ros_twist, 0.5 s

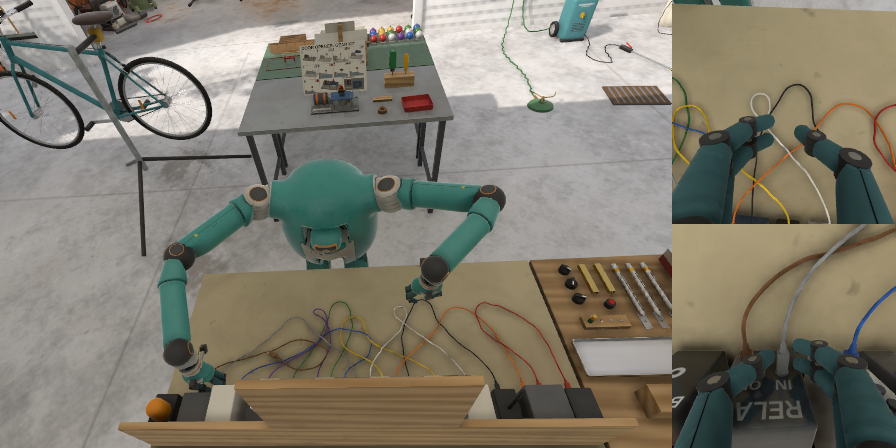R 615 -354 909, 9 7 -99, -9 99 6, 19, tips 0 -19 146, 12 18 147, -12 18 147. L 371 310 994, -22 -5 -97, -1 100 -5, 22, tips 0 20 146, 12 -18 147, -12 -19 146. Base. Camera 977 144 2038, -67 -8 -74, -1 100 -10

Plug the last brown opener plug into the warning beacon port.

right_twist: {linear: {x: -0.029, y: 0.001, z: 0.049}, angular: {x: 0.00, y: 0.00, z: -0.01}}
right_gripper: {position: 0.019}
right_thumb: {thumb_x: 0.000, thumb_y: 0.002, thumb_z: 0.000}
right_index: {index_x: 0.000, index_y: 0.000, index_z: 0.000}
right_middle: {middle_x: 0.000, middle_y: 0.000, middle_z: 0.000}
left_twist: {linear: {x: 0.000, y: 0.000, z: 0.000}, angular: {x: 0.00, y: 0.00, z: 0.00}}
left_gripper: {position: 0.022}
left_thumb: {thumb_x: 0.000, thumb_y: 0.000, thumb_z: 0.000}
left_index: {index_x: 0.000, index_y: 0.000, index_z: 0.000}
left_middle: {middle_x: 0.000, middle_y: 0.000, middle_z: 0.000}
cmd_vel: {linear: {x: 0.000, y: 0.000}, angular: {z: 0.000}}
